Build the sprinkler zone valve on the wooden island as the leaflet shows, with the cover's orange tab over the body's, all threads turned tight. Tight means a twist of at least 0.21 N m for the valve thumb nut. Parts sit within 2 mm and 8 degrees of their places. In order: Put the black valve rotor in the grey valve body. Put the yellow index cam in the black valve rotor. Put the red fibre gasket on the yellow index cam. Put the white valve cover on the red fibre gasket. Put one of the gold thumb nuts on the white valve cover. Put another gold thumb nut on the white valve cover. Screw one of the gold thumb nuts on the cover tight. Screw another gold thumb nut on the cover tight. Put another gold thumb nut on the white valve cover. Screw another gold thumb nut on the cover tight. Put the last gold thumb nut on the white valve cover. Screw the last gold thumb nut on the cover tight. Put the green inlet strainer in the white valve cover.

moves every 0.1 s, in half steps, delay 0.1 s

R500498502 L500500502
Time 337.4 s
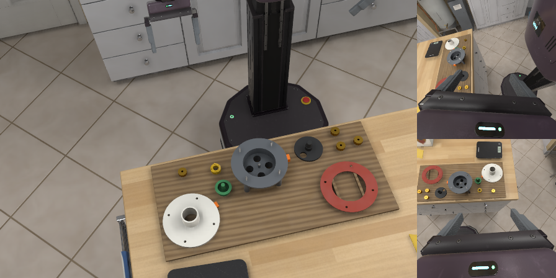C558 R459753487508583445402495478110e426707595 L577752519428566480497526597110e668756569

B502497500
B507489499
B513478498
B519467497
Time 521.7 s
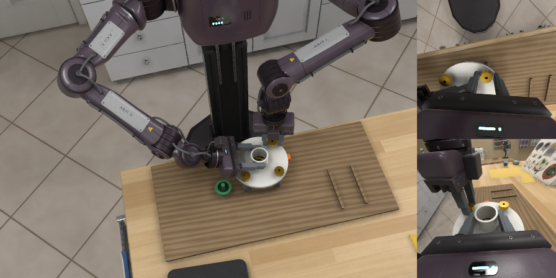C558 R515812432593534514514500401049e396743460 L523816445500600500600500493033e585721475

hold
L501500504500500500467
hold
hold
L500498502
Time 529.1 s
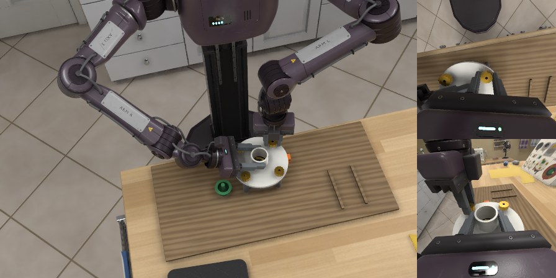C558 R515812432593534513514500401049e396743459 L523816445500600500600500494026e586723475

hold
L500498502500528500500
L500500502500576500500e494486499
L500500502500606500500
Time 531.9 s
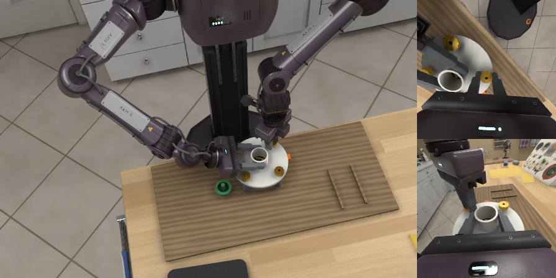C558 R515812432593534514514500401049e396743460 L523816445500600500567500574031e574701477

L500500502
hold
hold
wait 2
L500498502500450500500
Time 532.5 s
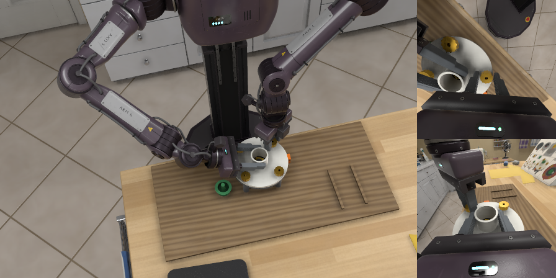C558 R515812432593534514514500401049e396743460 L523816445500600500567500574033e574701477

L500498502500400500500
L503500504500386502500
L503500504500386500500
L502498502500384500500
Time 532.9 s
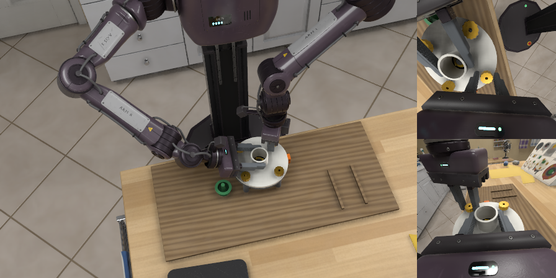C558 R515812432593534514514500401049e396743460 L523816445500600500513500599033e578706476

L500498502500384500500
L500500502500384500500e509526495
L500500502500384500500
L501498504500384500500
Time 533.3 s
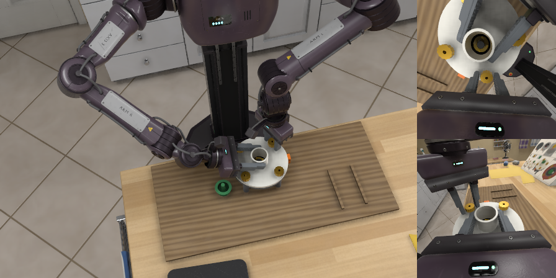C558 R515812432593534514514500401049e396743460 L523816445500600500431500572033e582712475

L501498504500384500500
L502498502500384500500e506522497
L502500502500384500500
L500500502500384500500e493502497
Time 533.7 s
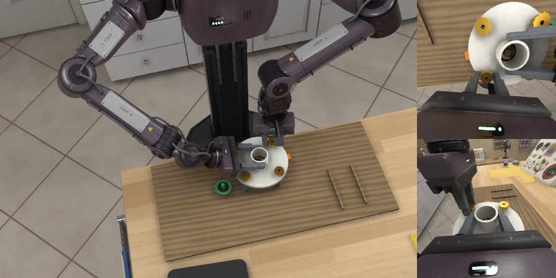C558 R515812432593534514514500401049e396743459 L523816445500600500402500480033e585719475

L500500502500384500500
L500498502500384500500e496498499
L501500504502384500500
L500498502500386500500e498500498
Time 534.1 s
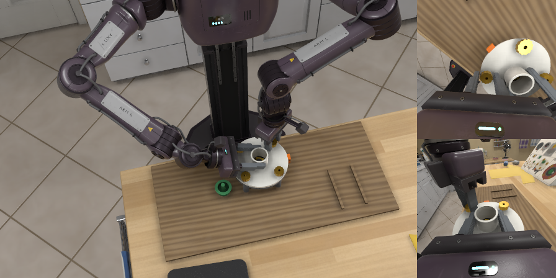C558 R515812432593534514514500401049e396743460 L523816445500600500445500416033e585719475

L500498502500384500500e496496499
L501498504500384500500e496496499
L501500504500384500500e498502498
L502498502500384500500e504508499
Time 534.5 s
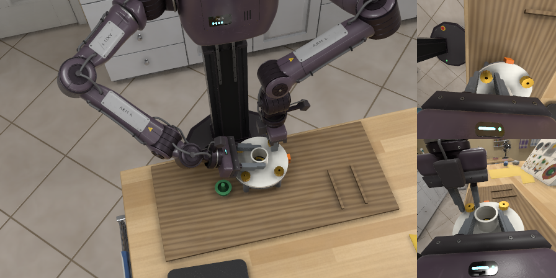C558 R515812432593534514514500401049e396743459 L523816445500600500531500405033e585719475

L502498502500384502500e500500500
L500500502500384502500
L500500502500392500500e504518497
L503500504502434500500
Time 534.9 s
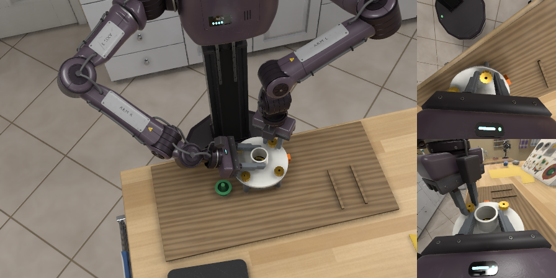C558 R515812432593534514514500401049e396743459 L523816445500600500597500475033e586721475

L501498504500478500500
hold
hold
L502498502500502500467
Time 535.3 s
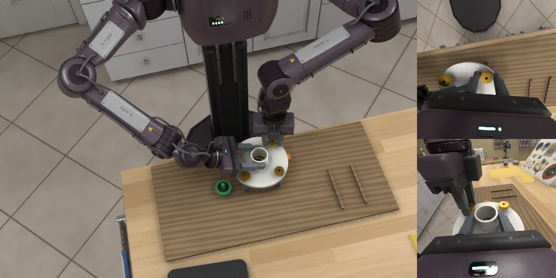C558 R515812432593534514514500401049e396743459 L523816445500600500600500494033e586721475

hold
hold
hold
hold
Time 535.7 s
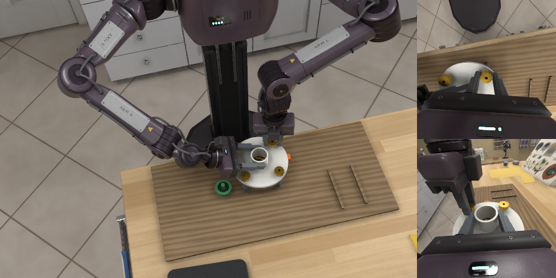C558 R515812432593534513514500401049e396743459 L523816445500600500600500493026e586721475

hold
L502500502500508500500
L500500502500550500500
L500500502500594500500e490478499
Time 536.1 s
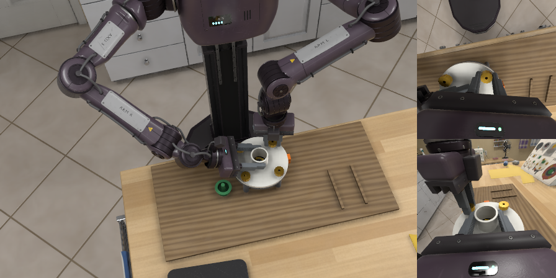C558 R515812432593534513514500401049e396743459 L523816445500600500599500485025e585721475

L500500502500612500500
L500500502500616500500
L500500502500616500500e486472500
L501500504500616500500
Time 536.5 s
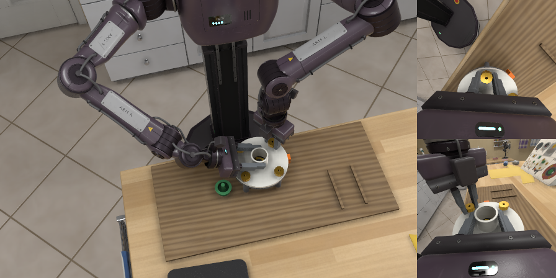C558 R515812432593534513514500401049e396743459 L523816445500600500563500422025e584716475

L501500504500616500500
L501500504500616500500e484472502
L501500504500616500500
L501500504500616500500e480472503
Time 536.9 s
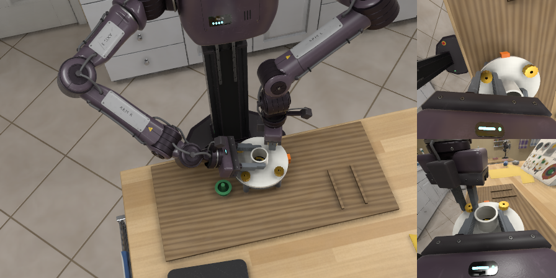C558 R515812432593534513514500401049e396743460 L523816445500600500479500402025e580710475

L501500504500616500500
L501500504500616500500e478472503
L501500504500616500500
L501500504500616500500e490492499
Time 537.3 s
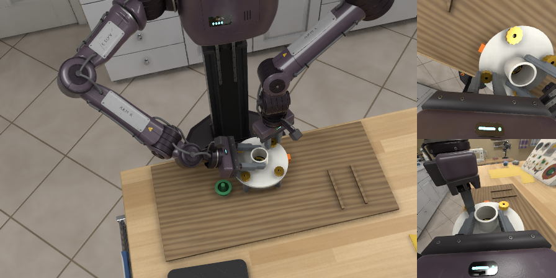C558 R515812432593534513514500401049e396743460 L523816445501600500410501456025e576703476

L501500504500616502500e504508497
L501500504500616502500
L501500504500616500500e500504498
L501500504500616500500e504508497
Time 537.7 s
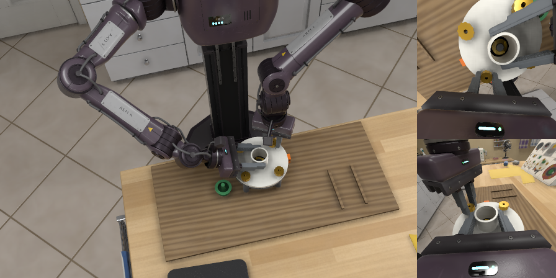C558 R515812432593534514514500401049e396743459 L523816445501600500415501553025e575701477

L502500502500616502500e502504498
L502500502500616502500e502504498
L502500502500614500500e500502498
L502500502500616500500e502506498
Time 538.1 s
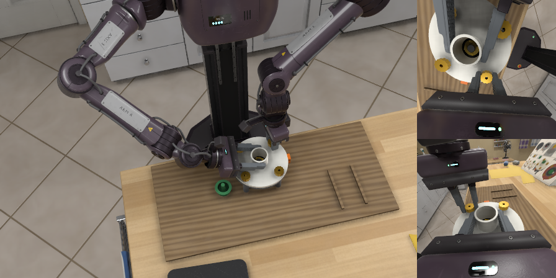C558 R515812432593534514514500401049e396743459 L523816445500600500488500599025e575701477

L502500502500616500500
L502500502500608500510
L500500502500566500508
L500500502500522500500
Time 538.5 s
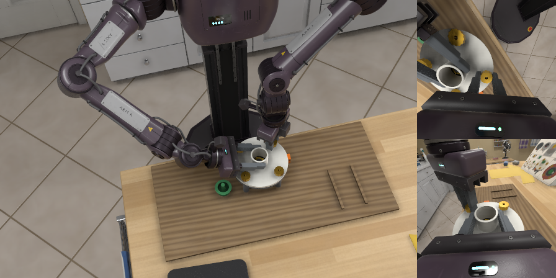C558 R515812432593534514514500401049e396743459 L523816445500600500564500577025e573699477

hold
hold
L503500504
hold
